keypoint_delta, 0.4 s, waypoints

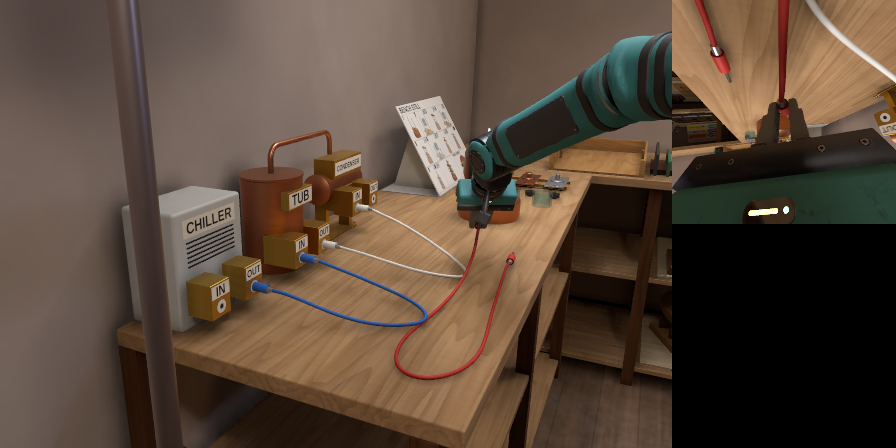R 301 363 1191, 4 77 63, -100 0 6, 14. Camera 443, 0 29 96, 100 1 0

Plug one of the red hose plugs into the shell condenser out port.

R479457572412500497443500476
